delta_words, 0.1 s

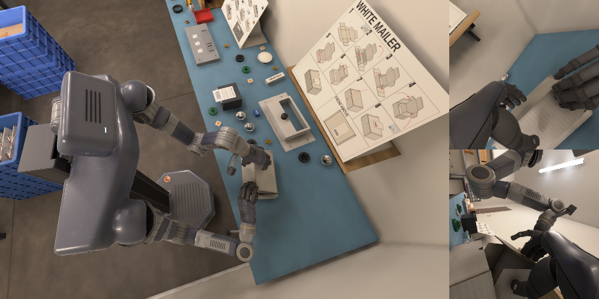R 99 885 179, 49 27 83, -48 -71 52, 50, tips 15 14 124, 21 79 126, 4 80 126, -12 78 121, -28 75 109. L 106 852 273, 1 100 0, -99 1 15, 66, tips 15 -6 125, 21 -87 126, 4 -88 125, -12 -88 122, -27 -89 109. Base. Camera 1824, -2 93 38, 100 2 0

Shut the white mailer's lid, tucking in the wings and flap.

R right 2 up 23 near 25 tipaway 0 open 5t500497500i500503500m500503500r500503500l500503500 L left 1 down 11 tipaway 0 open 1t500500500i500500500m500500500r500500500l500499500 B500500500
